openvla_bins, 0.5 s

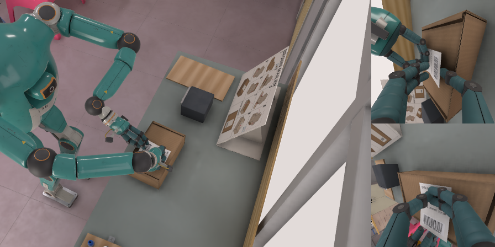R -94 132 1418, 22 2 97, -37 93 6, 0, tips 0 -9 146, 12 -2 144, -12 -1 143. L -169 84 1421, 72 64 28, -52 23 82, 19, tips 0 21 145, 12 -15 147, -12 -16 147. Base. Camera 1358, 6 -53 -84

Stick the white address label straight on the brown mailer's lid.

128 128 128 128 128 128 0 128 126 128 128 128 128 128 128 128 129 128 127 128 128 128 41 128 127 128 128 128 128 128 128 128 128 128 128
